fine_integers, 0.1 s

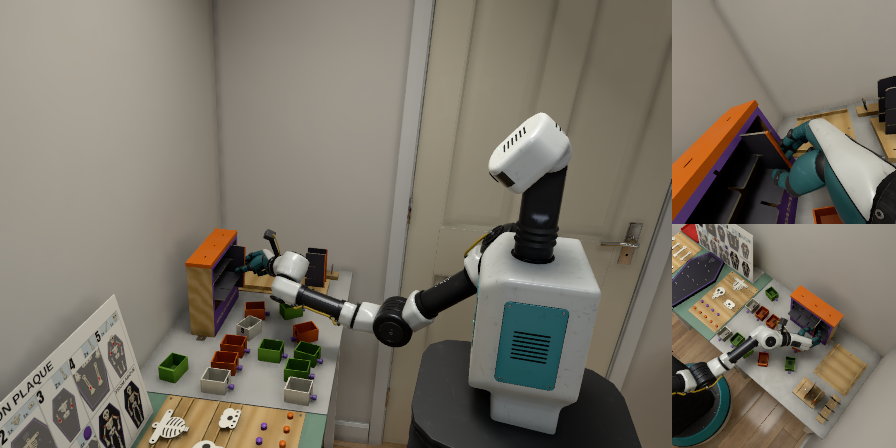R 739 -352 140, 88 13 -46, 14 -99 -1, 18, tips 15 30 124, 24 64 126, 7 64 125, -10 41 66, -21 39 59. Base. Camera 134 800 831, 25 -89 -39, -96 -29 5
73856,-35239,13959,-26069,-1732,-15857,1841,1458,3016,12435,2420,6352,12569,655,6362,12544,-982,4051,6600,-2141,3877,5946,0,0,0

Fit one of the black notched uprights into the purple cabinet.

73654,-35338,13928,-26070,-2270,-15624,1803,1439,3022,12425,2424,6418,12568,657,6355,12546,-986,4064,6541,-2120,3879,5954,12,-10,-3
